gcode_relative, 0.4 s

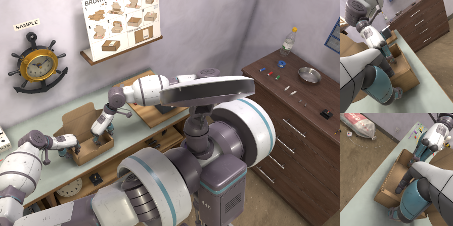R 606 21 24, 0 -7 -100, -3 100 -7, 26, tips 21 25 153, 22 87 153, 9 55 78. L 607 188 37, 3 -18 -98, -2 98 -18, 1, tips 22 -44 152, 24 -72 154, 9 -57 78. Base. Camera -292 508 1367, 47 -49 -74, -63 -77 11

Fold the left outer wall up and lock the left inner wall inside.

T1 G91 G1 X0.0 Y0.0 Z0.0 A0.0 B0.0 C0.0 S10.6
T1 M100 (index) -0.1 1.3 0.3
T2 G91 G1 X0.1 Y-0.5 Z-7.9 A0.0 B0.0 C0.0 S0.0
